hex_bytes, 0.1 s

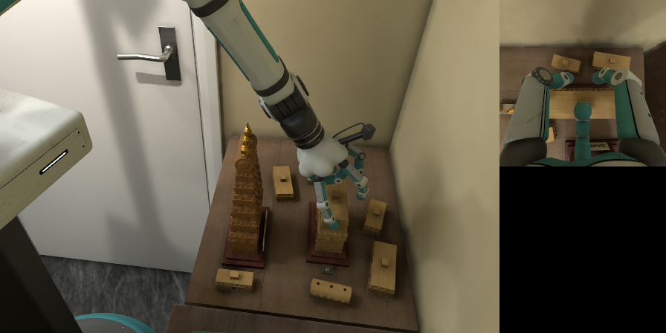R 192 610 595, 53 84 -7, -75 43 -49, 78, tips 0 -37 147, 35 -11 147, 50 68 146, 12 -17 93, -80 -26 146. Base. Camera 753, 0 67 74, 100 0 0

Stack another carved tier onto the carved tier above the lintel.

8DE7FE7BC8047F37E4812800800800800800800800800800800800800800800800800800800
